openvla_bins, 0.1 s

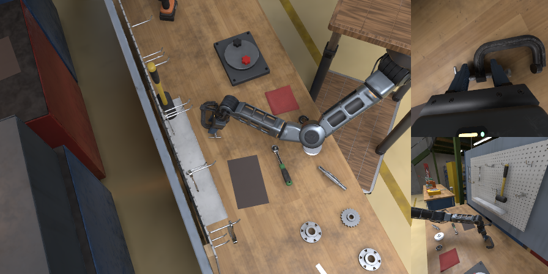R 29 -52 1947, -32 36 88, 3 -92 39, 50. Camera 1795, -5 -39 -92

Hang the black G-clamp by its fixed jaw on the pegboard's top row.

128 128 128 129 128 128 26
